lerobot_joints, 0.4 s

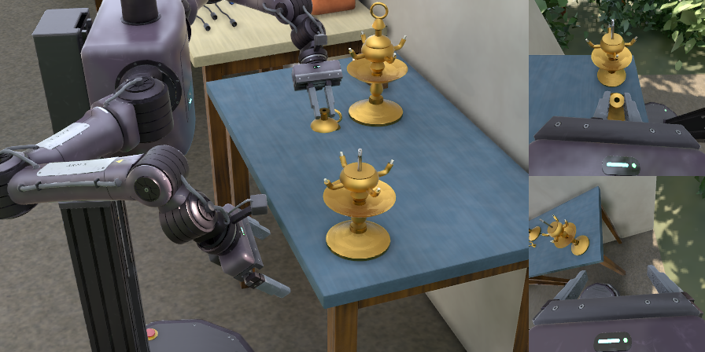R joints 92 134 -77 117 -71 36 -104, 294 -492 1065, 57 37 -73, 24 -93 -28, 110. L joints 69 77 -73 123 -45 23 -118, 428 119 1006, 13 -78 -61, -99 -16 -1, 24. Torso joints 716. Base. Camera 307 -1537 1910, -1 84 -54, 100 -1 -4
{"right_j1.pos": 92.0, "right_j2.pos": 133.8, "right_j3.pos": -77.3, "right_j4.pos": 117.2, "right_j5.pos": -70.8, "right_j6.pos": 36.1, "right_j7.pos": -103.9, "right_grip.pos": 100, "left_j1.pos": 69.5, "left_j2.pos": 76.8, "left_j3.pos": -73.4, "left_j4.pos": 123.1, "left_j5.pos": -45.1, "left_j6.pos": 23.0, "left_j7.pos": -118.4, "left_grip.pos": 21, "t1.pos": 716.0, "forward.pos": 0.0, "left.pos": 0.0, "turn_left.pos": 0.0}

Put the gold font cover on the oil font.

{"right_j1.pos": 92.1, "right_j2.pos": 133.9, "right_j3.pos": -77.4, "right_j4.pos": 117.2, "right_j5.pos": -70.7, "right_j6.pos": 36.1, "right_j7.pos": -104.0, "right_grip.pos": 100, "left_j1.pos": 77.8, "left_j2.pos": 56.9, "left_j3.pos": -73.2, "left_j4.pos": 109.7, "left_j5.pos": -57.9, "left_j6.pos": 30.8, "left_j7.pos": -125.7, "left_grip.pos": 11, "t1.pos": 716.1, "forward.pos": 0.0, "left.pos": 0.1, "turn_left.pos": 0.0}
